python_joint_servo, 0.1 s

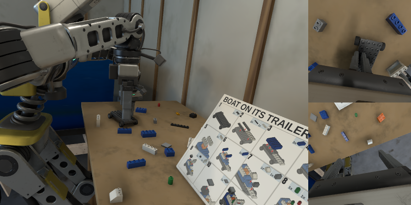R joints 153 82 -128 129 112 -104 48, 288 -324 239, 1 0 -100, -1 -100 0, 110. L joints 93 47 -108 123 83 -75 11, 353 161 50, 1 -1 -100, -91 -41 0, 9. Torso joints 332. Base. Camera 243 -889 419, 21 94 -27, 98 -19 9
right.servo_j([2.676, 1.431, -2.241, 2.259, 1.947, -1.811, 0.833])
right.gripper.move(0.110)
left.servo_j([1.628, 0.825, -1.885, 2.143, 1.450, -1.313, 0.184])
left.gripper.move(0.009)
torso.move(0.332)
base.move(0.000, 0.000, 0.000)

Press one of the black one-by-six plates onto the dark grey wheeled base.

right.servo_j([2.675, 1.423, -2.241, 2.253, 1.952, -1.809, 0.833])
left.servo_j([1.613, 0.823, -1.896, 2.133, 1.441, -1.305, 0.180])
left.gripper.move(0.000)
torso.move(0.331)
